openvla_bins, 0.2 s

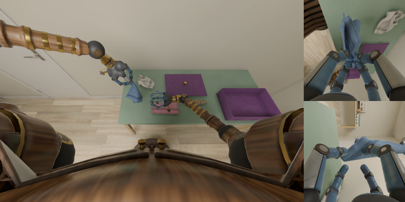R 3 -7 930, -100 5 9, -7 -95 -29, 58, tips 0 -39 179, 39 0 179, 0 39 179, -39 0 179. L -163 -143 732, 39 38 84, -65 -53 54, 5, tips 0 12 176, 12 -1 176, 4 -12 176, -10 2 175. Base. Head 0 62. Camera 1786, 0 -47 -89

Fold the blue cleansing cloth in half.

128 129 128 128 128 128 78 128 128 128 128 128 128 128 128 128 128 128 128 129 130 121 123 130 126 0 128 128 128 128 128 128 128 128 128 128 128 128 128 128 128 128 128
